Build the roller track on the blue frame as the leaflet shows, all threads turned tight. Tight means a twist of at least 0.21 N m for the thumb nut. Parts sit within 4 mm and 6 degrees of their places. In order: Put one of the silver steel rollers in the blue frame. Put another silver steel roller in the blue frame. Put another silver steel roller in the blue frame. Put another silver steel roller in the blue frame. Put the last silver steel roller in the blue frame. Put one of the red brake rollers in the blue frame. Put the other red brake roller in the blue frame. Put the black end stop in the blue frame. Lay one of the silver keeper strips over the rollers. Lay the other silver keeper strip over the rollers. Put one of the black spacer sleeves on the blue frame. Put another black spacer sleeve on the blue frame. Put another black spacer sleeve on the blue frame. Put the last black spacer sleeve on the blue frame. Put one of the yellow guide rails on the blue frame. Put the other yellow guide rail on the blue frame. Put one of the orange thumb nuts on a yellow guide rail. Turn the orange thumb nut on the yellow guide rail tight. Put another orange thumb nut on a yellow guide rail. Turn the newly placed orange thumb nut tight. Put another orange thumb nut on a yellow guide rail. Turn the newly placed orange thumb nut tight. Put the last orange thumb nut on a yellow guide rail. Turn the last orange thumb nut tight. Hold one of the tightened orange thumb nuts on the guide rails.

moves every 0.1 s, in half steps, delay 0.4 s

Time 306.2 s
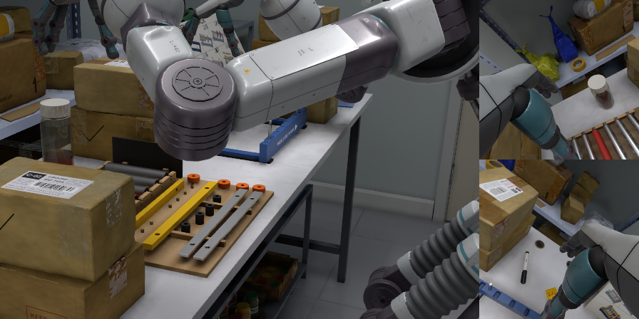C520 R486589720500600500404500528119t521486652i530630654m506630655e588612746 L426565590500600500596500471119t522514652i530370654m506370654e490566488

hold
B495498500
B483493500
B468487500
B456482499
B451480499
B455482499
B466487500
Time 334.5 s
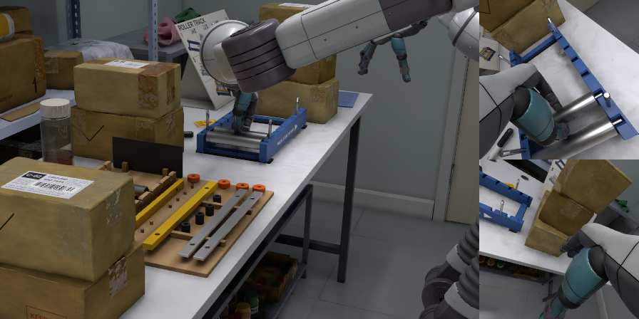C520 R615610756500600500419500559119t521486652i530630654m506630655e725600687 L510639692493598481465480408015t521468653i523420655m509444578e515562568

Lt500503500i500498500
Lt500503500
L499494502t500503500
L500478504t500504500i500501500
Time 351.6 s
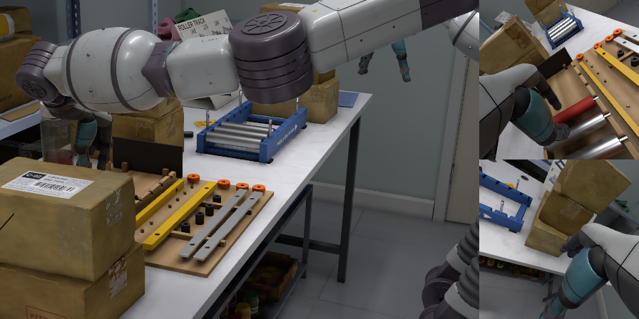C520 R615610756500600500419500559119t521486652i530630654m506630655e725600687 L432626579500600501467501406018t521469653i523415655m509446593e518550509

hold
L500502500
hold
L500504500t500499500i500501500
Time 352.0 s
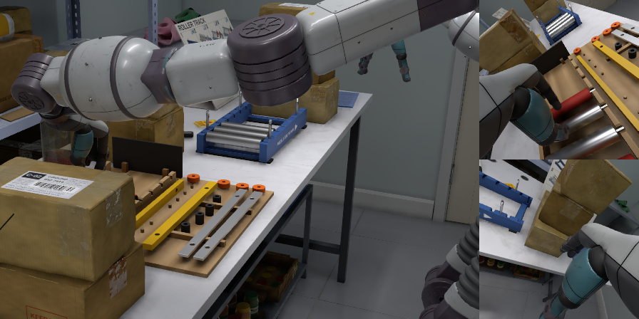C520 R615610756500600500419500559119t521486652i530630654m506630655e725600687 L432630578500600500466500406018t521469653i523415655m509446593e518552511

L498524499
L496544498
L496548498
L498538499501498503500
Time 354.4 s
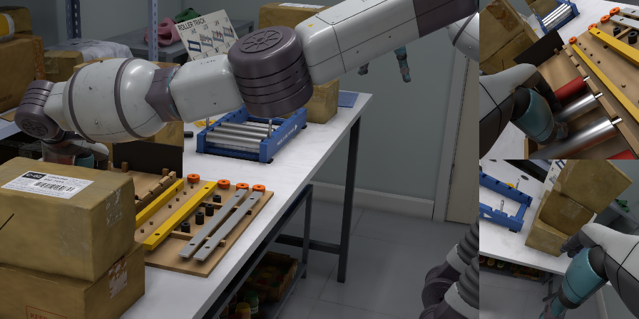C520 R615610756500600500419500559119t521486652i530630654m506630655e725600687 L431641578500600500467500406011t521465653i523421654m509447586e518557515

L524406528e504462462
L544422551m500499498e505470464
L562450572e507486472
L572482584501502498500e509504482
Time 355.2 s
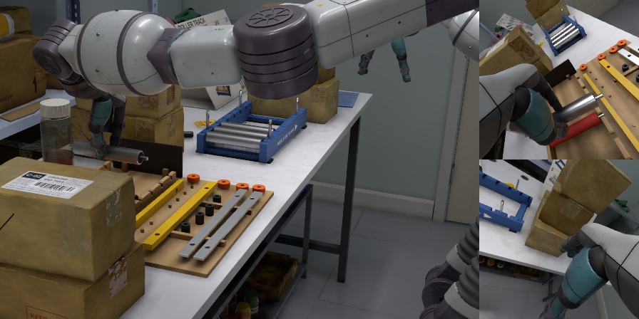C520 R615610756500600500419500559119t521486652i530630654m506630655e725600687 L441616589499600500467499406012t521465653i523420654m509446579e519547504

L576498588
L575498590e495508520
L575498590e492506525
L575498590e490508529
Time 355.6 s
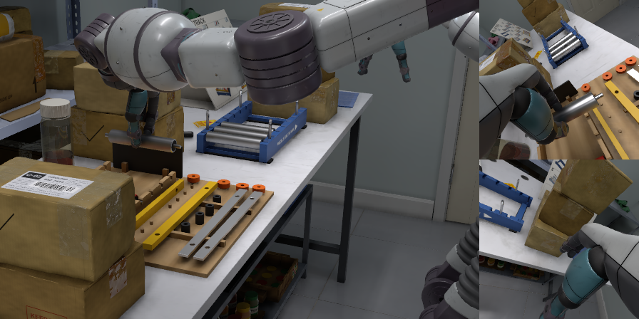C520 R615610756500600500419500559119t521486652i530630654m506630655e725600687 L456615607499600500467499406012t521464653i523420654m509444579e520549503

L576498588501502498500e489512535
L575498590e488512541
L569496593e486510549
L565498598e484512559
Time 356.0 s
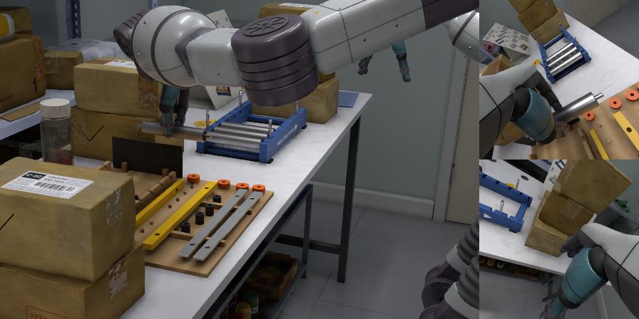C520 R615610756500600500419500559119t521486652i530630654m506630655e725600687 L472615625499600500467499406012t521464653i523420654m509444579e519551507

L558498601e483512568
L550494604e483510577
L547492607502502501500e482508583
L547496607e485508587
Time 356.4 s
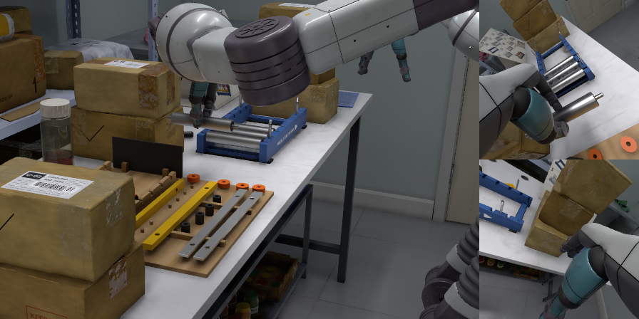C520 R615610756500600500419500559119t521486652i530630654m506630655e725600687 L488614646500600499466499406012t521464653i523420654m509444579e516554518

L547496607e488508590
L542492607e493504593
L544496608e496504597
L544496608e499502598
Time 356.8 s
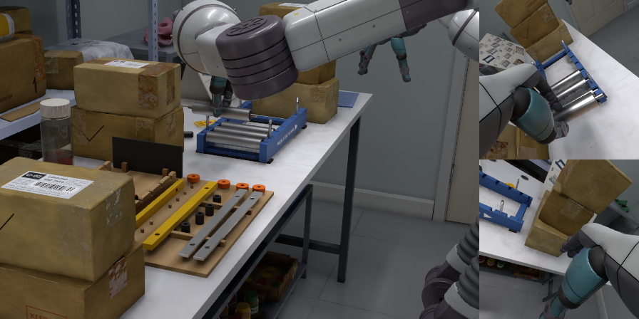C520 R615611756500600500419500559119t521486652i530630654m506630655e725600687 L499614668500600500465500406012t521464653i523420654m509444579e512556535

L546494609e501500599
L545496606e507500598
L542506602e514504597
L538520589e519510586
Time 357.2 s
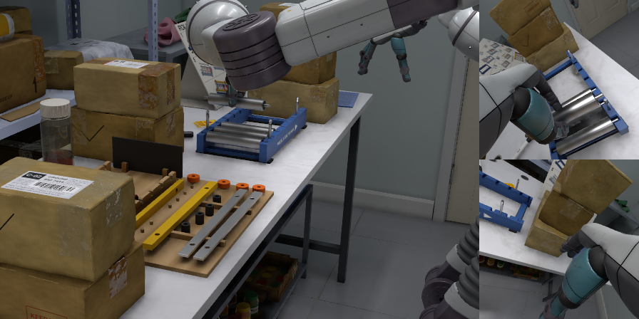C520 R615610756500600500419500559119t521486652i530630654m506630655e725600687 L507613687500600500465500406012t521464653i523420654m509444579e511556550

L527534561e519518559
L513538531e513520531
L503526508
hold
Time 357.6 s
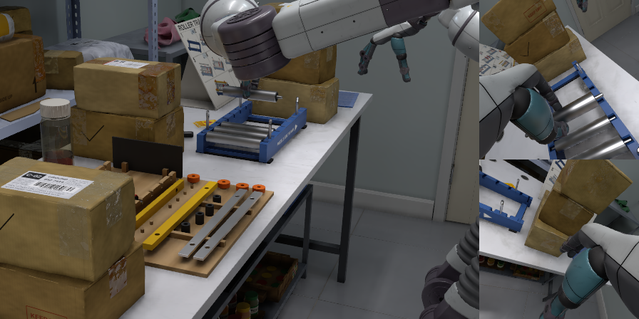C520 R615610757500600500419500559119t521486652i530630654m506630655e725600687 L517614711500600500465500406012t521464653i523420654m509444579e514557575

hold
hold
L500518500
L498536499
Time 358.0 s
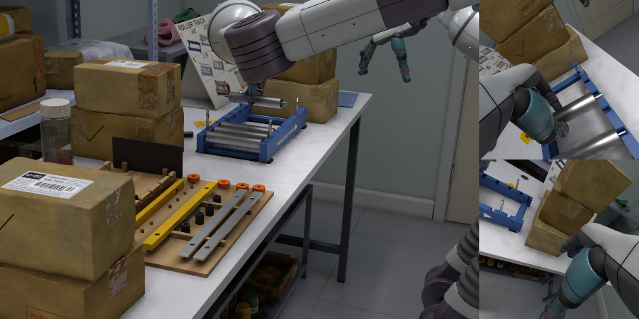C520 R615610756500600500419500559119t521486652i530630654m506630655e725600687 L518619715500600500465500406012t521464653i523420654m509444579e516560579

L497556496
L496558496500498500500
L499552497
L500538500
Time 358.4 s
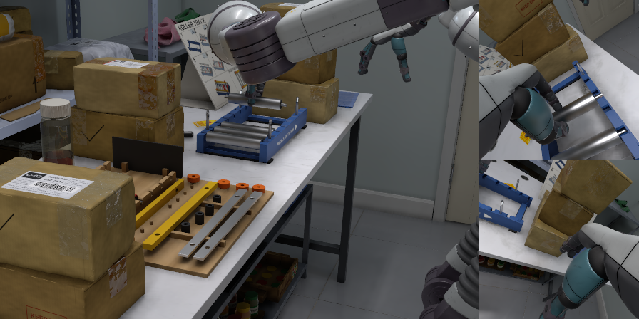C520 R615610756500600500419500559119t521486652i530630654m506630655e725600687 L518622715500600500465500406012t521464653i523420654m509444579e516560579

L500524500e505504503
L501522498e502502501
L500518500
L500516500
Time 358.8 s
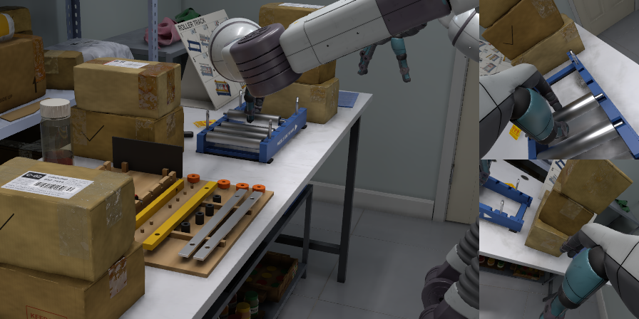C520 R615610756500600500419500559119t521486652i530630654m506630655e725600687 L518633714500600500466500406012t521464653i523420654m509444579e519567579

L500506500
hold
hold
L500502500t501493498i501507498
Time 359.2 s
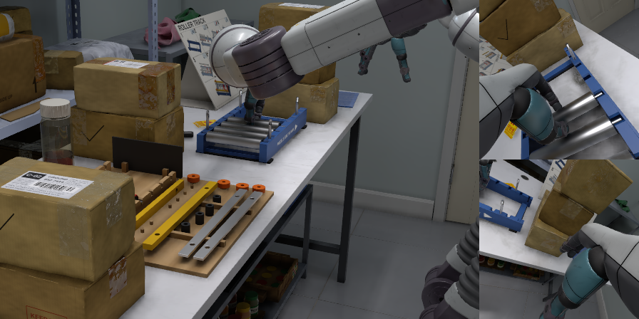C520 R615610756500600500419500559119t521486652i530630654m506630655e725600687 L518638714500600500466500406012t521464653i523420654m509444579e520568580

Lt501500500i500501500
L500502500t500501500i500499500
hold
Lt500501500i500499500
Lt500502500
Lt500503500i500499500
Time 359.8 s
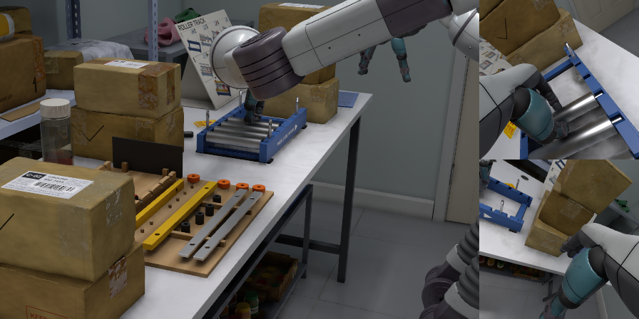C520 R615610756500600500419500559119t521486652i530630654m506630655e725600687 L518638714500600500466500406013t521465653i523419654m509444579e520568580

hold
L500492500t500504500
L498474499
L498446499i500501500
L499422497500500500500t500502501m500500501
L492410485497500501500i500499500m500501506
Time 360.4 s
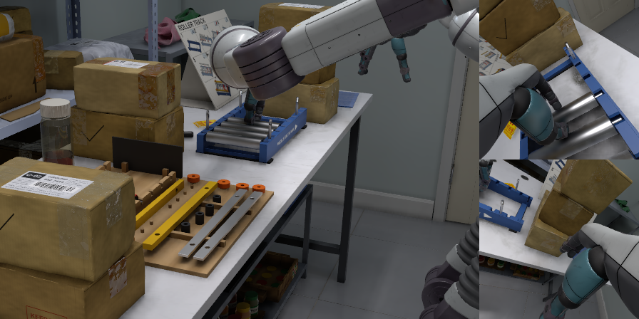C520 R615610756500600500419500559119t521486652i530630654m506630655e725600687 L518638714500600500466500406015t521466653i523417654m509444579e520568580

L478410464t500499500m500502509e468450466
L461430440m500502509e470456444
L450462418498500499500m500502505
L442488406496500500500m500501504
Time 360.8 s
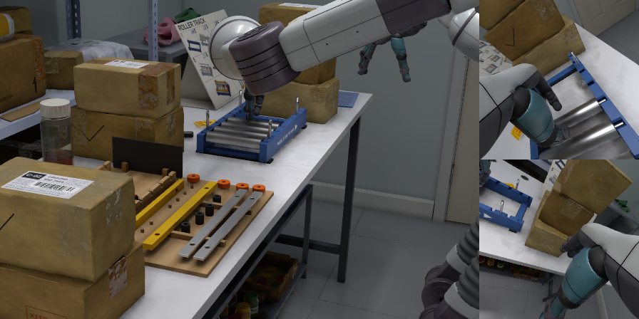C520 R615610756500600500419500559119t521486652i530630654m506630655e725600687 L518628714500600500466500406019t521469653i523417654m509444579e518564578

L441502400496500500500m500500503
L440504402496500500500e491490421
L442506403496500500500m500499502
L441504405496500500500m500499502
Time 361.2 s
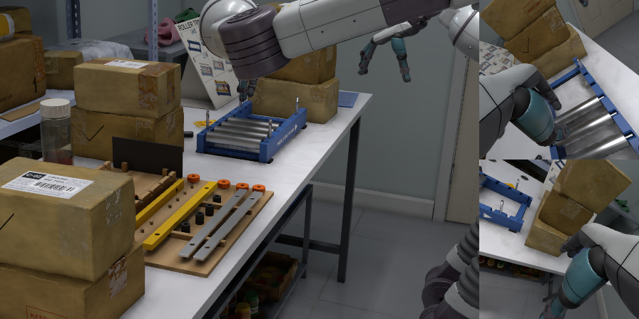C520 R615610756500600500419500559119t521486652i530630654m506630655e725600687 L510614701498600499466498406017t521468653i523416654m509447589e512556564

L440506402496500500500
L440506402495500502500e501488431
L441506405495500502500e501484436
L441504405495500502500e504484439
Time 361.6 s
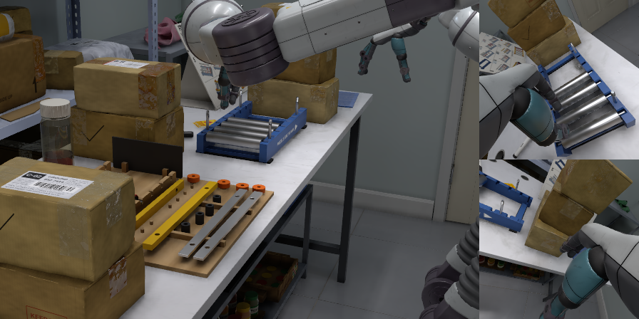C520 R615610756500600500419500559119t521486652i530630654m506630655e725600687 L497615681498600496466496406017t521468653i523416654m509446592e511555547

L442506403495498502500e508488441
L442506403495498502500e507488443
L442506403496500500500e507488447
L442506403496500500500e507488450
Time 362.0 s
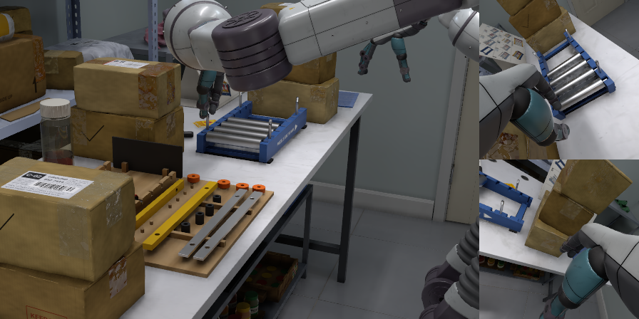C520 R615610756500600500419500559119t521486652i530630654m506630655e725600687 L485616661497600493466493406017t521468653i523416654m509446593e511552534

L439502404495500502500e510486454
L442506403495500502500e510488458
L442508403495500502500e509490460
L441506405495500502500e507488463
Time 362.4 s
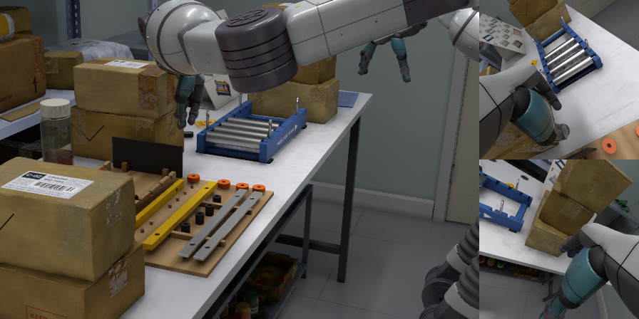C520 R615611756500600500419500559119t521486652i530630654m506630655e725600687 L473617641496599490466490406017t521468653i523416654m509446593e513550522

L441504405495500502500e507488468
L439504404e508488471
L442506403496500500500e508490475
L442508403495500502500e506490479
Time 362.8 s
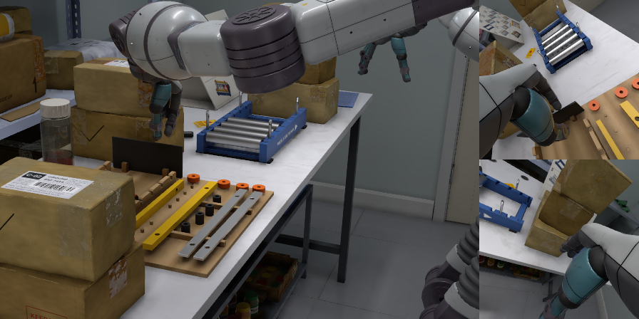C520 R615611756500600500419500559119t521486652i530630654m506630655e725600687 L461618621495599487467487407017t521468653i523416654m509446593e515548513

L442504403495500502500e505490482
L439504404e503490486
L442508403495498502500e500492491
L442514406e499494497
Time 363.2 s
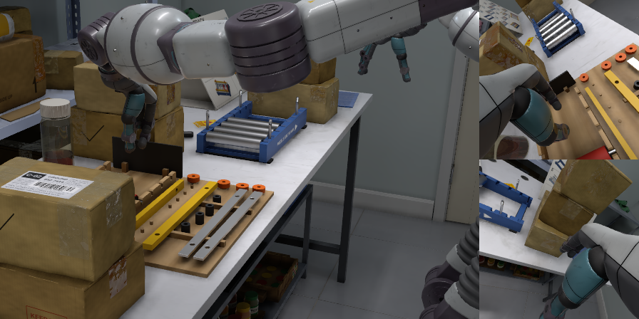C520 R615610756500600500419500559119t521486652i530630654m506630655e725600687 L448620601495599485467484407017t521468653i523416654m509446593e517546508

L446526412e498500508
L458542432497500501500
L476550459
L488540483
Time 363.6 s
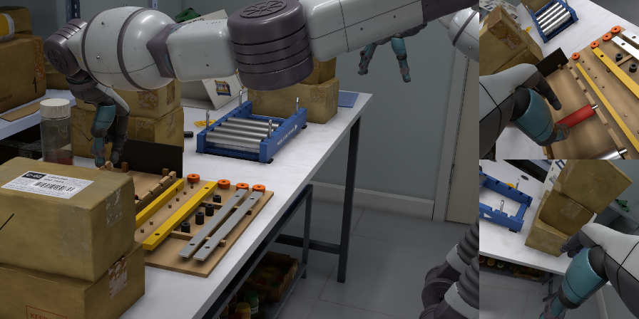C520 R615611756500600500419500559119t521486652i530630654m506630655e725600687 L438621584494598483467482407017t521468653i523416654m509446593e517545506

L497520496
hold
hold
hold
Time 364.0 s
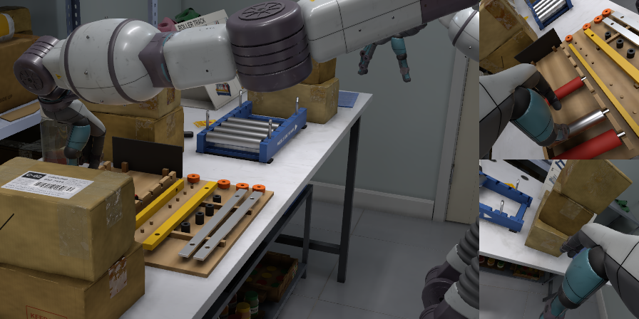C520 R615610756500600500419500559119t521486652i530630654m506630655e725600687 L429628570494598482467481407017t521468653i523416654m509446593e517546508

L498524495t500499500
L494544490t500495499i500504499m500500499
L496550489498500499500t500499500i499500500m499500500
L495534493t500496500i500503500m500500499
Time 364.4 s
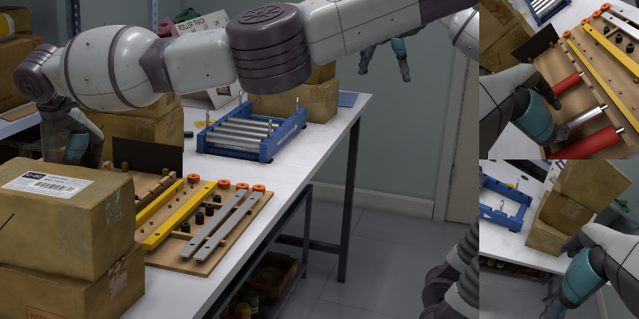C520 R615610756500600500419500559119t521486652i530630654m506630655e725600687 L428630569493598481468480408017t521468653i523416654m509446593e517547509

L497524496t500502501i500498501m500500501
L499520497
L499516497
L499516497t500501500
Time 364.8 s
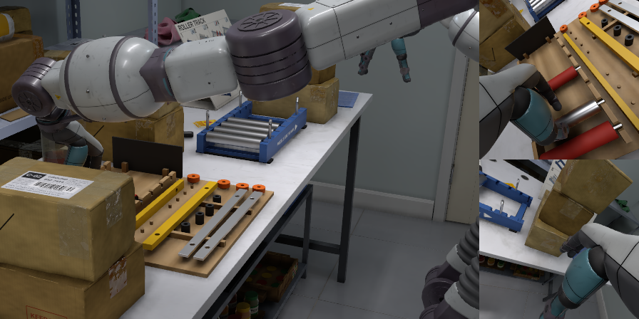C520 R615610756500600500419500559119t521486652i530630654m506630655e725600687 L428638567494598481467480408014t521466653i523417654m508446592e517551512

hold
L500504500
hold
hold
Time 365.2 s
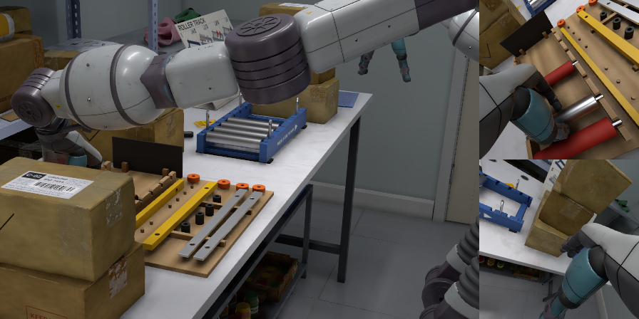C520 R615610756500600500419500559119t521486652i530630654m506630655e725600687 L427641567493598481467480408017t521468654i523416655m509446593e517552514

hold
Lt500498500i500502500
Lt500494500i500505500
Li500506500
